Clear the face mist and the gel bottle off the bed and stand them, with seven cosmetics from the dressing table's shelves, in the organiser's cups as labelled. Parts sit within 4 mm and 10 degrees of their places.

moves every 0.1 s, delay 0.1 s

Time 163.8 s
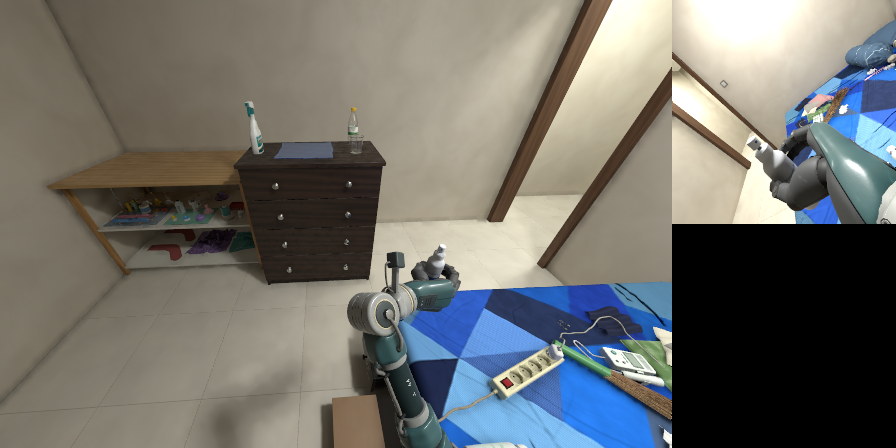C534 R557597346537523590593500462031t515525624i523572624m505571626r490543556l478542551e544643259 E485534

B491506463
B490507459
B488508455
B487508451
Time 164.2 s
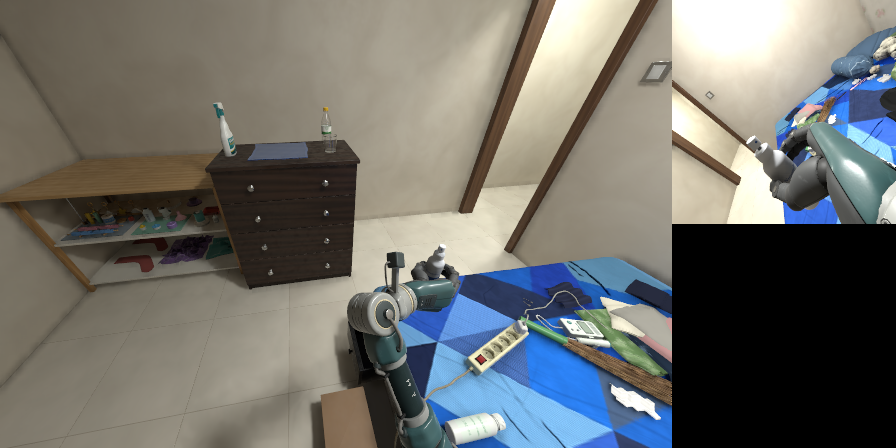C534 R557597346537523590593500462031t515525624i523572624m505571626r490543556l478542551e544643259 E485534

B486508447
B486509444
B485510441
Rt503531489m500477490 B484511437
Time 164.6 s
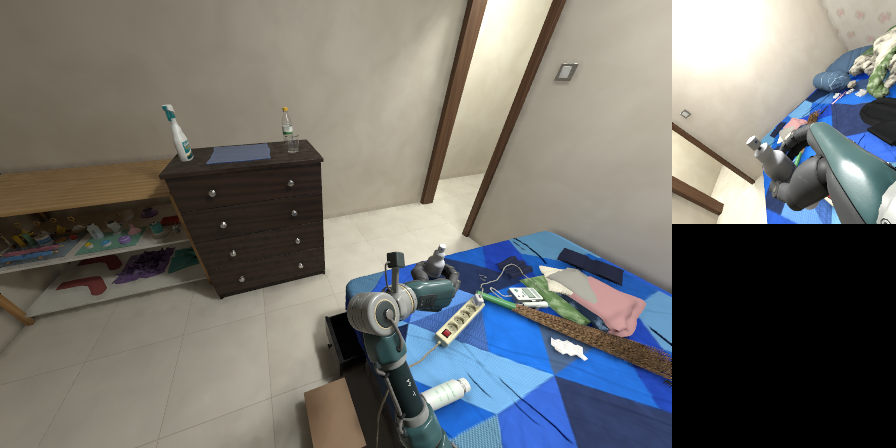C534 R557597346536523590593500462031t515525624i523572624m505571626r490543556l478542551e544643259 E485534

B483511434
B482512431
B481512429
B481513426
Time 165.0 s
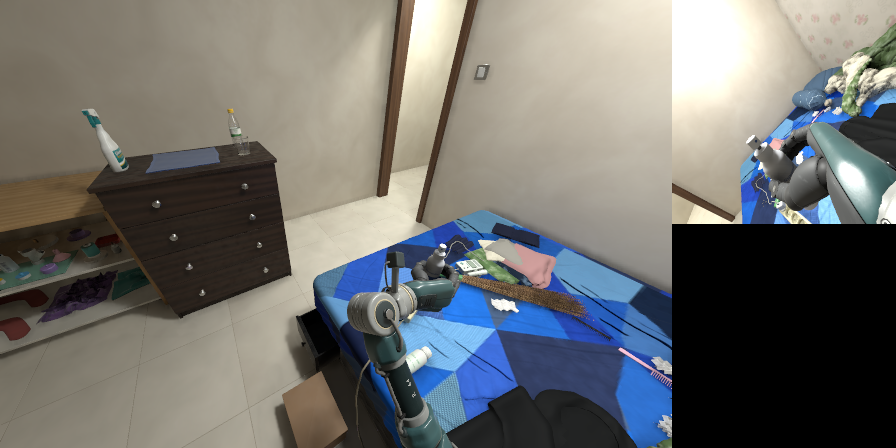C534 R557597346536523590593500462031t516525624i523572624m506570626r490543556l478542551e544643259 E485534

B480513423
B480514421
B479514420
B479514418
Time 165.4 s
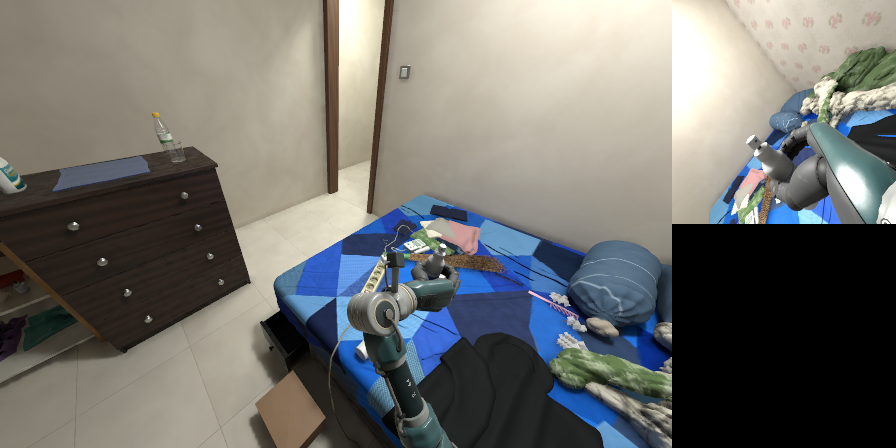C534 R557597346536523590593500462031t516525624i523572624m506570626r490543556l478542551e544643259 E485534

B479514417
B479515415
B478515414
B478515414
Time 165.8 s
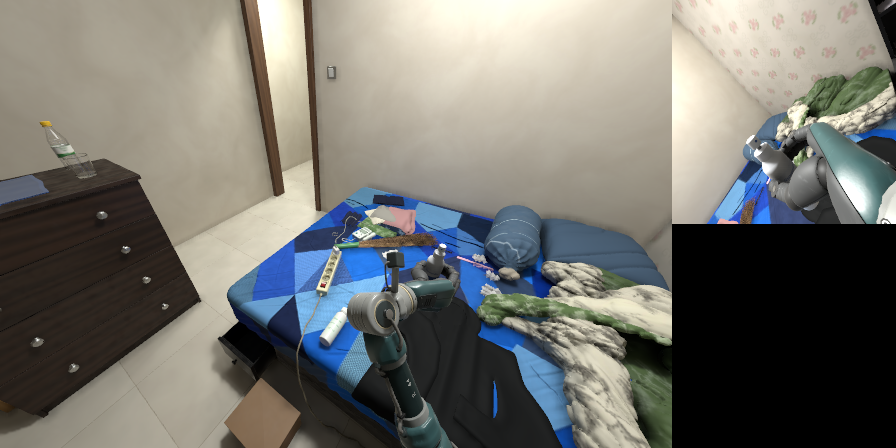C534 R557597346536523590593500462031t516525624i523572624m506570626r490543556l478542551e544643259 E485534

B478515414
B478515413
B478515413
B478515414
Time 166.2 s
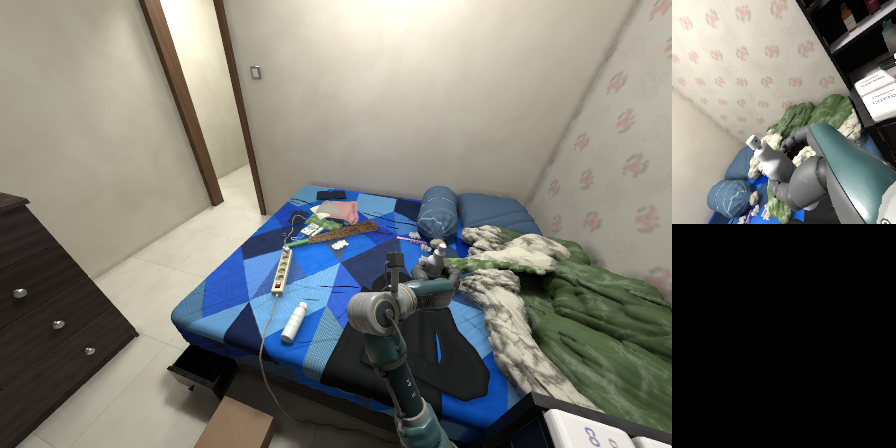C534 R557597346536523590593500462031t516525624i523572624m506570626r490543556l478542551e544643260 E485534

B478515415
B478515415
B479514416
B479514417
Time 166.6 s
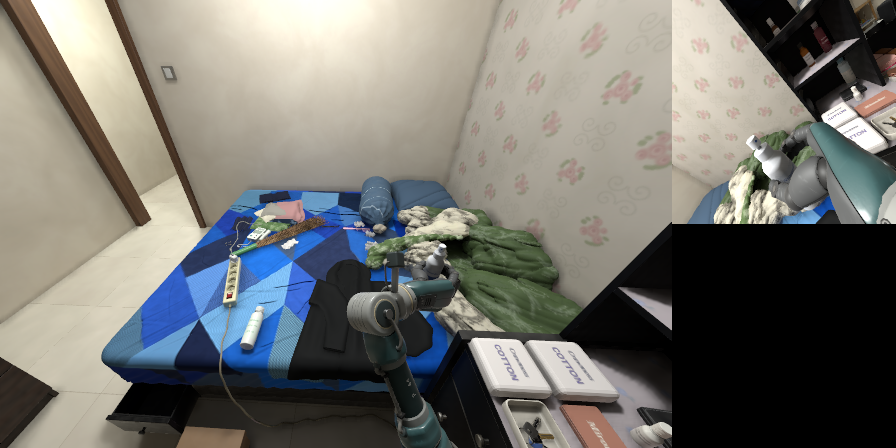C534 R557597346536523590593500463031t516525624i523572624m506570626r490543556l478542551e544643260 E485534

B480514419
B480514421
B480513423
B480513425
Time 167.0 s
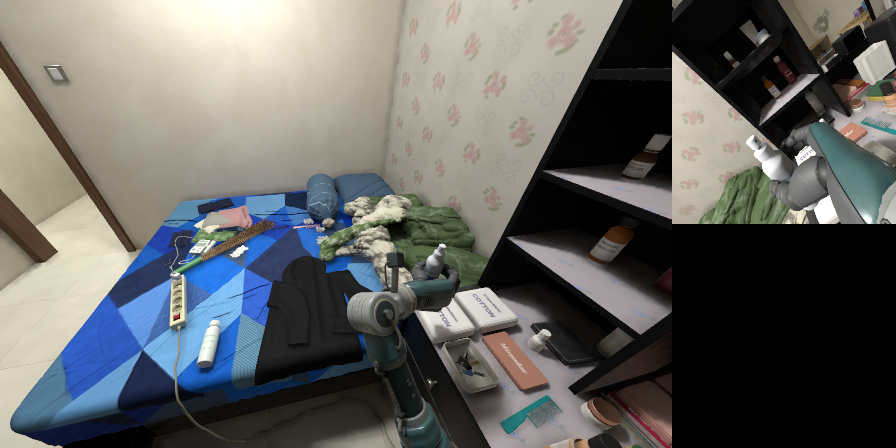C534 R557597346536523590593500463031t516525624i523572624m506570626r490543556l478542551e544643260 E485534

B481512427
B482512430
B483511433
B484511436
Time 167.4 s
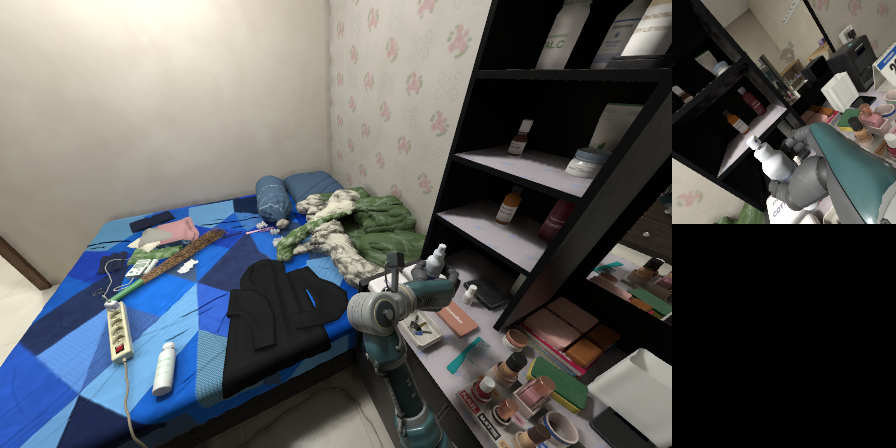C534 R557597346536523590593500462031t516525624i523572624m506570626r490543556l478542551e544643260 E485534

B485510439
B485510443
B486509446
B487508450
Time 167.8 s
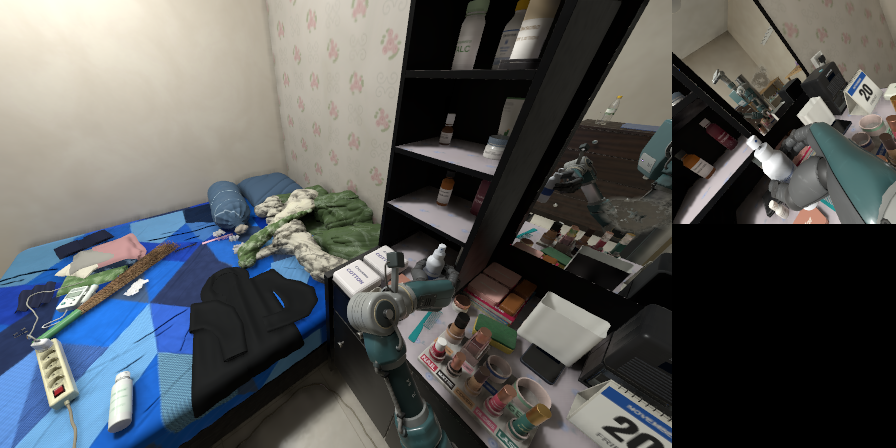C534 R557597346536523590593500462031t516525624i523572624m506570626r490543556l478542551e544643260 E485534

B488507454
B489507458
B490507462
B491506466
